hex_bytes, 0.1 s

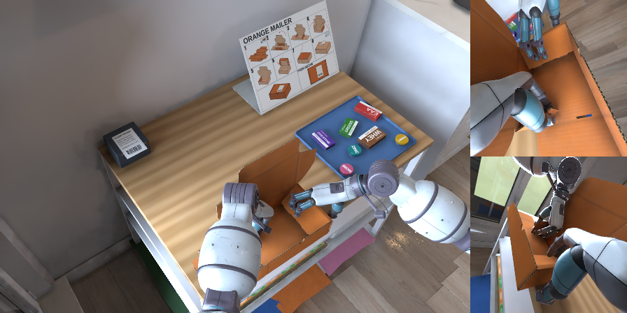R 252 1150 668, -26 96 4, -96 -26 5, 88, tips 21 2 153, 30 104 155, 6 116 154. L 65 1175 601, -21 95 -23, -60 -31 -73, 0, tips 23 -41 153, 30 -60 153, 6 -59 151. Base. Camera 1996, 1 79 61, 100 -1 0

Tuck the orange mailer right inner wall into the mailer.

7EB8098018448367244B97FE8237FF8008588007FF80E7FF800800800800800800FF9800800800800800800800800800800800800
